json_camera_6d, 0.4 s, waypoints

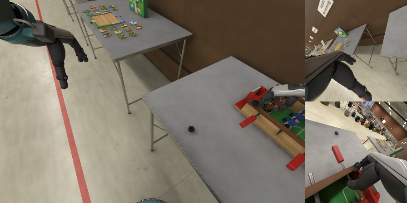R 483 22 569, 0 63 78, -83 -43 35, 21, tips 16 21 125, 15 69 125, 6 43 74. L -214 -87 375, 0 65 76, -8 76 -65, 96, tips 15 12 123, 21 -106 124, 4 -106 125. Base. Camera 554, 0 -63 -77
{"right": {"position": [0.483, 0.022, 0.569], "rotation": [-0.551, 0.650, -0.523, -0.835, -0.428, 0.347], "gripper": 0.021, "thumb": [0.016, 0.021, 0.125], "index": [0.015, 0.069, 0.125], "middle": [0.006, 0.043, 0.074]}, "left": {"position": [-0.214, -0.087, 0.375], "rotation": [0.997, 0.063, -0.052, -0.082, 0.755, -0.650], "gripper": 0.096, "thumb": [0.015, 0.012, 0.123], "index": [0.021, -0.106, 0.124], "middle": [0.004, -0.106, 0.125]}, "base": [0.000, 0.000, 0.000]}

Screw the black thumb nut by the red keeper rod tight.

{"right": {"position": [0.458, 0.022, 0.569], "rotation": [-0.549, 0.650, -0.526, -0.836, -0.427, 0.345], "gripper": 0.021, "thumb": [0.016, 0.021, 0.125], "index": [0.015, 0.072, 0.125], "middle": [0.006, 0.044, 0.074]}, "left": {"position": [-0.214, -0.087, 0.376], "rotation": [0.997, 0.063, -0.052, -0.082, 0.755, -0.650], "gripper": 0.096, "thumb": [0.015, 0.012, 0.123], "index": [0.021, -0.106, 0.124], "middle": [0.004, -0.106, 0.125]}, "base": [0.000, 0.000, 0.000]}
